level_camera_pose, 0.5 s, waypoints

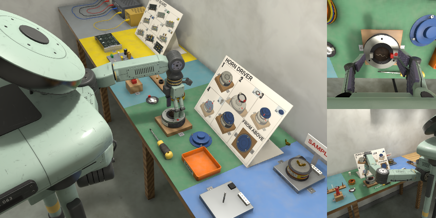R 47 835 1056, 0 100 0, 46 0 -89, 82. Base. Camera 924, 0 62 79, 100 0 0
R512709514500600500546500411082 B500500500

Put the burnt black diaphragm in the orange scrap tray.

R512710514500600500546500411059
